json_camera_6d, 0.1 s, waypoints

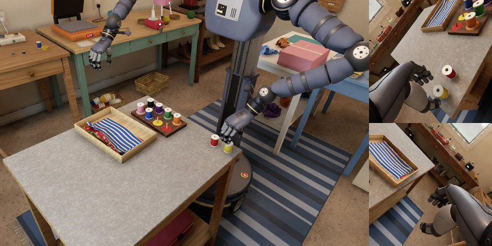R -403 -282 1304, -11 85 52, -45 42 -78, 52, tips 15 13 124, 21 80 125, 3 80 126, -13 80 122, -27 83 109. L 191 55 1075, -7 80 59, 94 -14 31, 47, tips 15 -16 124, 21 -78 126, 4 -77 125, -13 -78 122, -27 -80 110. Base. Camera 1525, 7 -80 -59
{"right": {"position": [-0.403, -0.282, 1.304], "rotation": [0.885, 0.321, -0.336, -0.452, 0.425, -0.784], "gripper": 0.052, "thumb": [0.015, 0.013, 0.124], "index": [0.021, 0.080, 0.125], "middle": [0.003, 0.080, 0.126], "ring": [-0.013, 0.080, 0.122], "little": [-0.027, 0.083, 0.109]}, "left": {"position": [0.191, 0.055, 1.075], "rotation": [-0.334, -0.577, 0.745, 0.940, -0.143, 0.310], "gripper": 0.047, "thumb": [0.015, -0.016, 0.124], "index": [0.021, -0.078, 0.126], "middle": [0.004, -0.077, 0.125], "ring": [-0.013, -0.078, 0.122], "little": [-0.027, -0.080, 0.110]}, "base": [0.000, 0.000, 0.000]}

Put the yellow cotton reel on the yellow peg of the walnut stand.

{"right": {"position": [-0.403, -0.281, 1.304], "rotation": [0.885, 0.321, -0.337, -0.452, 0.425, -0.784], "gripper": 0.052, "thumb": [0.015, 0.013, 0.124], "index": [0.021, 0.080, 0.125], "middle": [0.004, 0.080, 0.126], "ring": [-0.013, 0.079, 0.122], "little": [-0.027, 0.083, 0.109]}, "left": {"position": [0.190, 0.055, 1.076], "rotation": [-0.334, -0.578, 0.745, 0.940, -0.144, 0.310], "gripper": 0.048, "thumb": [0.015, -0.016, 0.124], "index": [0.021, -0.078, 0.126], "middle": [0.004, -0.077, 0.125], "ring": [-0.013, -0.078, 0.122], "little": [-0.027, -0.080, 0.109]}, "base": [0.000, 0.000, 0.001]}
